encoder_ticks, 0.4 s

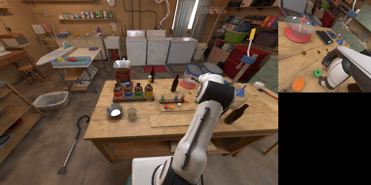R joints 36 42 74 -39 40 36, 666 -495 99, 0 1 -100, 44 -90 -1, 50, tips 21 31 176, 34 102 178, 9 102 178, -14 57 94, -30 56 85. Torso joints 573. Base. Camera 26 149 748, 75 -4 -66, -5 -100 0
2460,2522,2885,1606,2507,2462,50,21,31,176,34,102,178,9,102,178,-14,57,94,-30,56,85,573,0,0,2048

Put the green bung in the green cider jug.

2459,2538,2898,1575,2474,2514,50,21,30,176,34,102,178,9,102,178,-14,57,93,-30,56,85,573,0,0,2048
